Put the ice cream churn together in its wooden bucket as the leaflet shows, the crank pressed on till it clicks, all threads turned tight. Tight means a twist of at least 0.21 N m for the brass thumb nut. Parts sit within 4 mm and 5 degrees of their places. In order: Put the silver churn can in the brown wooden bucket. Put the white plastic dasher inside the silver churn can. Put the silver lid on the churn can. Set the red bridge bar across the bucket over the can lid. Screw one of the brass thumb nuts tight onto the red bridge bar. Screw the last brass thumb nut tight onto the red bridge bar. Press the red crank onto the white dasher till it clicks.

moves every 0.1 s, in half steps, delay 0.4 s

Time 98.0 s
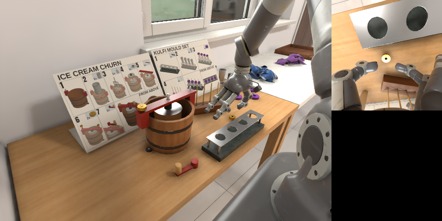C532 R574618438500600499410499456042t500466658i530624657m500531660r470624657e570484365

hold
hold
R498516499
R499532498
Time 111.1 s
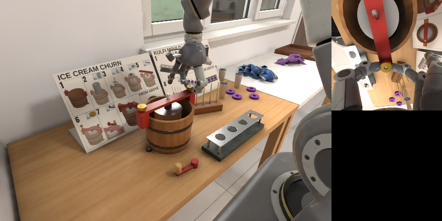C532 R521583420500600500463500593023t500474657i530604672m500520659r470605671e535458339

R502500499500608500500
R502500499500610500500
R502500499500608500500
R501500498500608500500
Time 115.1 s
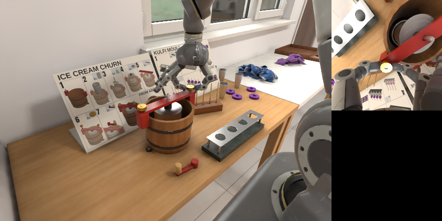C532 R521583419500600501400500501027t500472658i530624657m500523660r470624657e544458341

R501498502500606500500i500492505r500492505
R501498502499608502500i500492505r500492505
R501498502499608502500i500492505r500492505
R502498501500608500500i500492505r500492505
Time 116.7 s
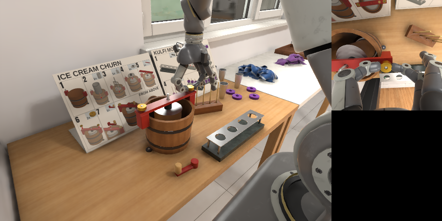C532 R521583420500600500588500547023t500474658i530595676m500521660r470595676e524460337

R501500498500608500500m500489495
R499498498500608500500t500506497m500492496
R499498498500608500500t500502499m500497499
R499498498500594500500t500499500m500501500
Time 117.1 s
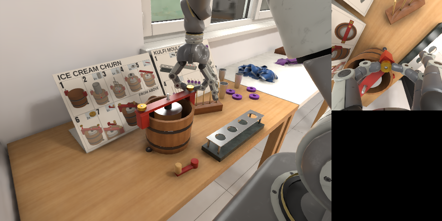C532 R521583419500600500594500466023t500474658i530595676m500521660r470595676e517462335

R501498498500516500500t500498500m500502500
R502500501500432500500t500497500m500503500
R504500501500396500500t500496500m500504500
R502500501500390500500t500495500i500515492m500506500r500514492
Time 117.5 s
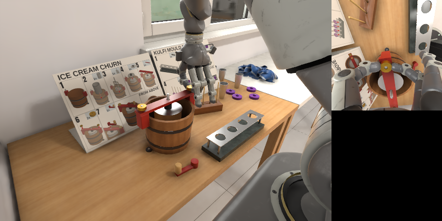C532 R521583419500600500538500407024t500473658i530595676m500521660r470595676e507466334

R500500500500390500500i500517491r500520489
R499498502500392500500t500500499i500517490m500503500r500520488
R499498502500392500500t500501500i500516489r500517488
R499500502500392500500t500502500i500513490r500511491
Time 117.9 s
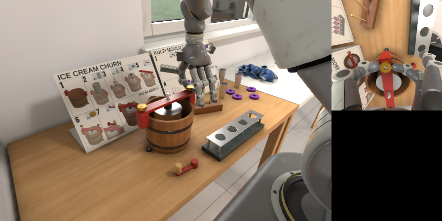C532 R522583419500600500561500421031t500470658i530595676m500524660r470595676e510465334

R500500500500392500500i500510492r500508494
R499500502499392502500
R499500502499392502500
R499500502500392500500i500501499
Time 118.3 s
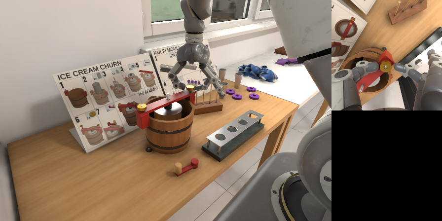C532 R521583419500600500600500493037t500468657i530614665m500529660r470616664e519461336

R498498499500394500500i500501499
R498500499500392500500
R500500500500392500500r500500499
R498500499500392500500
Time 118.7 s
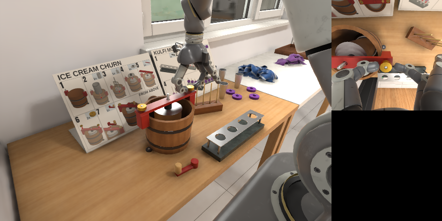C532 R521583420500600500572500570036t500469658i530624658m500529660r470624657e527460337

R498500499500392500500r500501499
R498500499500392500500
R500500500500392500500
R501500498500392500500t500504500m500496500
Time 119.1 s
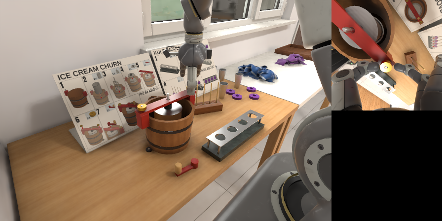C532 R521583420500600500497500600036t500469658i530624657m500529660r470624658e533459339

R499500498500392500500t500505500m500495500
R499498498500400500500m500495500
R500500500500440500500t500504500m500495500
R500500500500480500500t500500499i500499501m500498499r500499501
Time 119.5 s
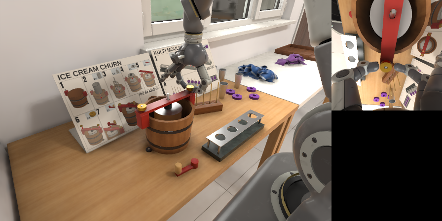C532 R521583420500600500424500565036t500469658i530625657m500529660r470625656e539458340

Rt500503498i500495504m500492496r500495504
Rt500507495i500493506m500486492r500493506
R499500502500508500500t500510495i500492506m500483491r500493506
R499498502500546500500i500492506m500485492r500492506
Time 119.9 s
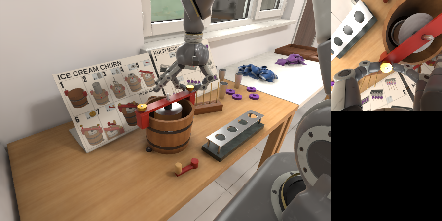C532 R521583419500600500400500502027t500473658i530625657m500524660r470625657e544458341

R499498502500588500500t500511496i500492506m500483493r500492506
R499498502500606500500t500512496i500492505r500492506
R499498502500610500500t500512495i500492505r500492505
R500498500500610500500i500492505m500483492r500492505
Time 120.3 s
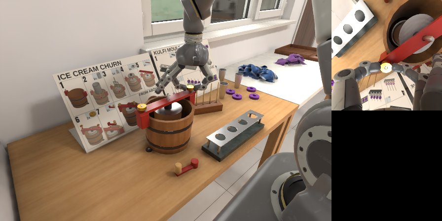C532 R520583419500600500400500503024t500474657i530618662m500521659r470619662e544458341

R500500500500608500500t500511495i500492505m500484492r500492505
R502500501500608500500i500492505r500492504
R502500501500608500500t500510496i500492504m500485493
R502500501500608500500m500486493r500496502
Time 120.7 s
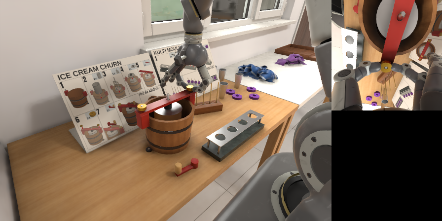C532 R521583420500600500429500570023t500474657i530608669m500521659r470610669e539458340

R502500501500608500500t500509496r500495502
R500500500500608500500i500497501
R500500500500608500500m500487494
R501500498500608500500
